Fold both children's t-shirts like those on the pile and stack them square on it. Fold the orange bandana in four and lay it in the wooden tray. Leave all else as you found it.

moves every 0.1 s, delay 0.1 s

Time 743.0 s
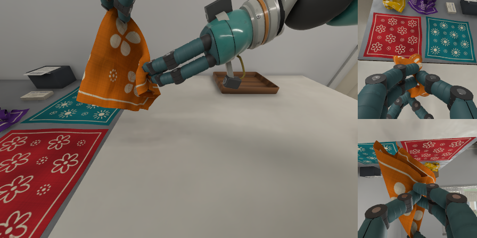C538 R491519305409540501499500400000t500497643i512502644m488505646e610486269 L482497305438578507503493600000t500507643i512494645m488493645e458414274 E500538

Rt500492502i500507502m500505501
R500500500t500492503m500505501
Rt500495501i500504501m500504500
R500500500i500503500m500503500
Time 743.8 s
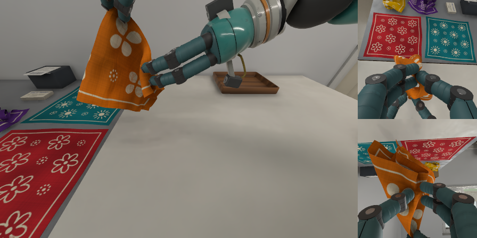C538 R491518305409540501499500400010t500486646i512513646m488513646e610485269 L482497305438578507503493600000t500507643i512494645m488493645e458414274 E500538

R503500500t500498500i500503500m500502500
R505500500t500494500i500506500m500506500
R506500500500500501500t500498500i500503500m500503500
R508501500500500502500t500493500i500507500m500507500
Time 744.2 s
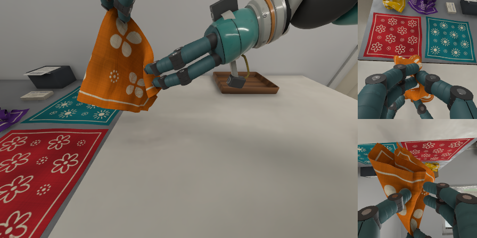C538 R494518305408540501499500400021t500480646i512518646m488518647e611486268 L482497305438578507503493600000t500507643i512494645m488493645e458414274 E500538

R511503501500500503500t500498500i500502500m500502500
R513503501t500494500i500506500m500506500
R514503500500500502500t500498500i500502500m500502500
R513502500500500502500t500494500i500506500m500506500
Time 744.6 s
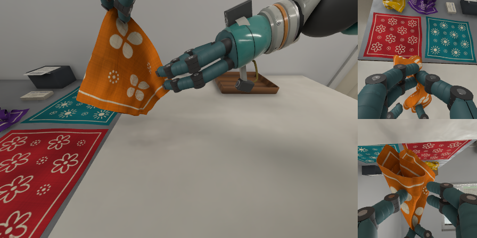C538 R499519305407537501499500400031t500475646i512523646m488523647e615490263 L482497305438578507503493600000t500507643i512494645m488493645e458414274 E500538

R513503500500500502500t500498500i500502500m500502500
R512503500t500495500i500505500m500505500
R511503500500500501500t500497500
R507502500500500501500
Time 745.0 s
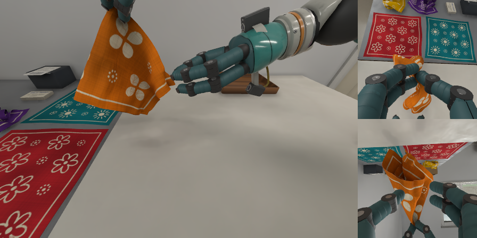C538 R504520305406535501499500400038t500472646i512527647m488527647e617492260 L482497305438578507503493600000t500507643i512494645m488493645e458414274 E500538

hold
hold
hold
E503494
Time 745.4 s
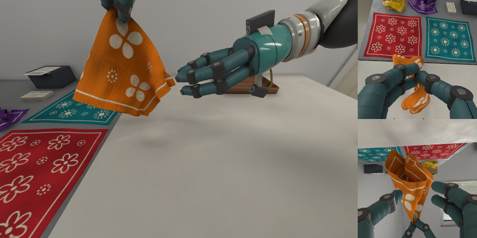C538 R505521305406534501499500400042t500470646i512529647m488529647e618492258 L482497305438578507503493600000t500507643i512494645m488493645e458414274 E500538

E514475
E527453
E532443
E525455
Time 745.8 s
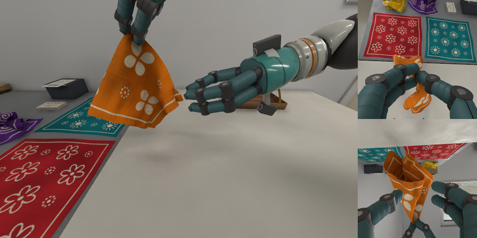C529 R512524303406534509490500400042t500470646i512529647m488529647e620496247 L488501305439578513512493599000t500507643i512494645m488493645e463417276 E505529

hold
hold
hold
hold
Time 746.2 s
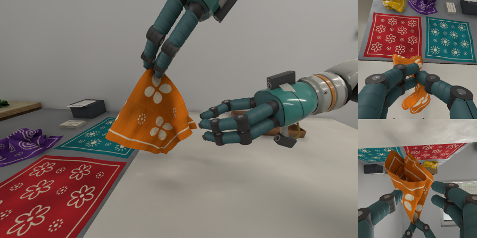C524 R515526302407534513486500401042t500470646i512529647m488529647e621498241 L492503305440578516517493598000t500507643i512494645m488493645e465419278 E508524

hold
hold
R501500500 L500500500500504500500
L500500499500508500500
R502500500 L500499499500509500500
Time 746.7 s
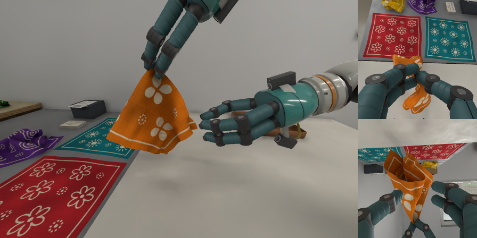C524 R516527302407534513486500401042t500470646i512529647m488529647e621498241 L492503306440578517519493598000t500507643i512494645m488493645e465419277 E508524

R502500500t500499500i500501500m500501500 L500500499500509500500
R502500500 L500500499500510500500
R502499499t500498500i500502500m500502500 L500499500500510500500
R502499499i500501500 L500500500500510500500
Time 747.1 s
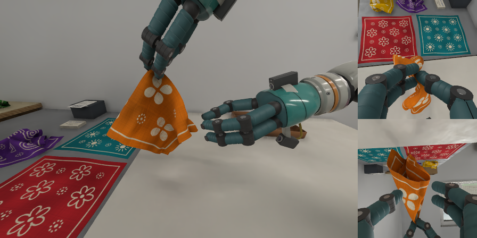C524 R516527302407534514486500401043t500470646i512529647m488529647e621498240 L492503305443578526533493594000t500507643i512494645m488493645e463417277 E508524

R502500500i500501500 L500500499499510500500
R502500500i500501500 L500500499500511500500
R502499500t500499500m500501500 L500500499500511500500e497493495
R502499500i500501500 L500500499500511500500
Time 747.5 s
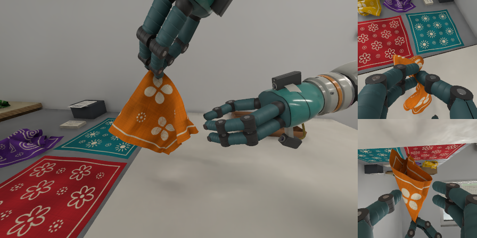C524 R517526302407534514486500401045t500468646i512530647m488531647e622498239 L492503305448578534548493587000t500507643i512494645m488493645e461415276 E508524

R502500500t500498500i500502500m500502500 L499499499500512500500
R502500500 L499500499500513500500
R503500500i500502500m500502500 L499500499500513500500
R503500499 L500500499500514500500
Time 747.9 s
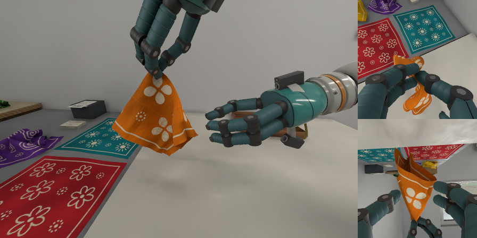C524 R518526302407534514486500401049t500467646i512532647m488532647e622498239 L492503305457578544565493576000t500507643i512494645m488493645e457412274 E508524

R502500499t500499500 L500500499500514500500
R502499500i500501500m500501500 L499500499500514500500
R503499500t500498500i500502500m500502500 L499500499499515500500
R503500500 L499500499499516501500
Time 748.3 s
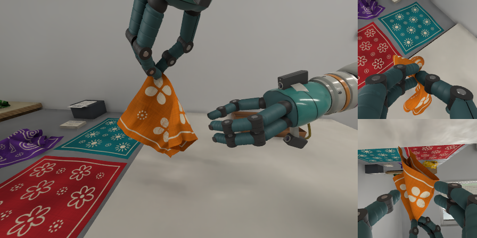C524 R519526302407534514486500401050t500466646i512533647m488533647e623498238 L492503305466578552578493562000t500507643i512494645m488494645e453410273 E508524

R502500499t500498500i500502500m500502500 L499500499500516500500t500491496
R503500499 L499500500500517500500
Rt500498500i500502500m500502500 L499500500500517500500
R502499500 L499501499500517500500e483497498
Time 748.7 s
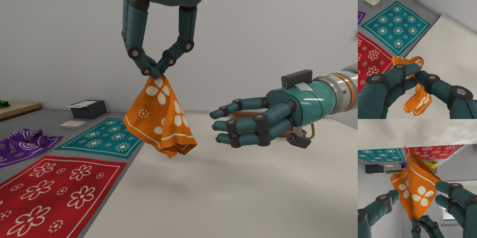C524 R521526301407534514486500401054t500464646i512535646m488535647e623497237 L492503305480579558591494540000t500507643i512494645m488493645e446409273 E508524

R503499500t500498500i500502500m500502500 L498501500500518500500
R503499500 L498500500500518500500t500491496
R502500500t500498500i500502500m500502500 L498500500500518500500
R502500500 L499500500500518500500
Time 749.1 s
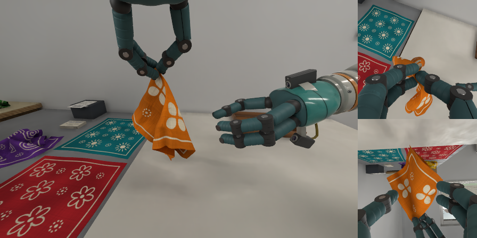C524 R522526301407534513486500401057t500463646i512536646m488536647e624497237 L492503305496579562599494514000t500506643i512494645m488493645e437408273 E508524

R503499500t500498500i500502500m500502500 L499500500500519500500m500508497
R503499500 L498500500500519500500e473503497
R503500499t500498500i500502500m500502500 L498500500500519500500
R502500499 L499500500500519500500
